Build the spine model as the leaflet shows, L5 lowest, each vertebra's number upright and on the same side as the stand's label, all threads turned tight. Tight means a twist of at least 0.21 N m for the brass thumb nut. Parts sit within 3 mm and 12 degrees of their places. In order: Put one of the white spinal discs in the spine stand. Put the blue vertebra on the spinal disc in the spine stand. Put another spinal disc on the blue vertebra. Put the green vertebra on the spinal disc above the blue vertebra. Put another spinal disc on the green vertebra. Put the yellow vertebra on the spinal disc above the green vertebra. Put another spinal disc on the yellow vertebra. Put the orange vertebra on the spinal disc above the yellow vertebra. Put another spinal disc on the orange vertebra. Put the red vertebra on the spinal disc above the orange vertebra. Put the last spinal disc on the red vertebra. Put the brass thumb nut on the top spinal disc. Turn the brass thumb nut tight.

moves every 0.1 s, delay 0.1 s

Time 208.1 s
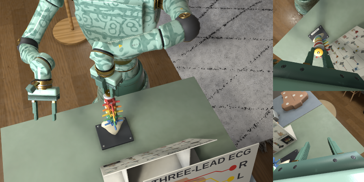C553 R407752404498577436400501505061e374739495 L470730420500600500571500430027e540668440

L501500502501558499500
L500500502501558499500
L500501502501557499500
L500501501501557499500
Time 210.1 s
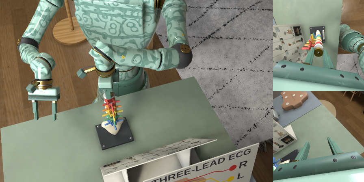C553 R407752404497577436400501505061e374739495 L471730420500600500510500600027e537697437

hold
hold
L499499502500500500525
hold
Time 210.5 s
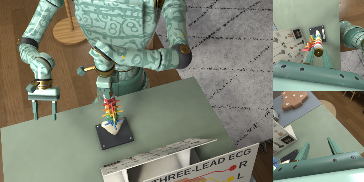C553 R407752404497577436400500505061e374739495 L471730420500600500512500599028e537697437

hold
hold
L500499500
L501492501
L504483503
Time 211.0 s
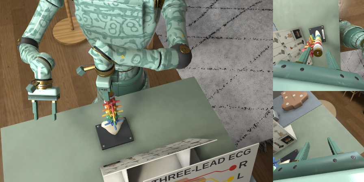C553 R407752404497577436400500505061e374739495 L471730420500600500512500599052e537696437

L511476508
L519473512
L529476518e532472504
L536482523e541474508
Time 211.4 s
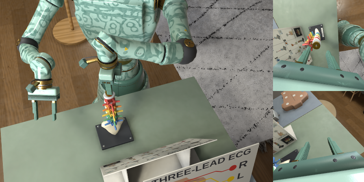C553 R407752404498577436400501505061e374739495 L476720424500600499512501599052e545686438

L540488527e544483511
L540492527
L537495525
L532497521
